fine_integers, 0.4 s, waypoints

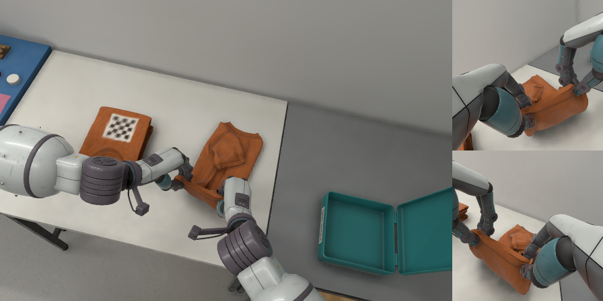R 625 -366 135, 19 22 -96, 98 -13 17, 0, tips 22 51 152, 30 72 154, 6 67 153. L 657 -247 137, 4 -30 -95, -88 44 -18, 0, tips 22 -50 152, 30 -70 154, 6 -70 154. Base. Camera 311 -360 986, 48 1 -88, 15 -99 7
62470,-36641,13475,-22864,-20523,-4581,0,2213,5139,15151,3006,7153,15435,585,6724,15312,65749,-24707,13727,15417,-25605,4326,0,2212,-5010,15214,3027,-6995,15418,586,-7005,15396,0,0,0

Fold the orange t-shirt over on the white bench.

67276,-38289,16935,-22205,-20385,-3442,0,2294,5805,14920,2961,6345,15140,583,6568,15282,70247,-26282,17226,15176,-25253,2858,60,2313,-6110,14814,2926,-6093,15117,604,-6729,15279,0,-12,-1
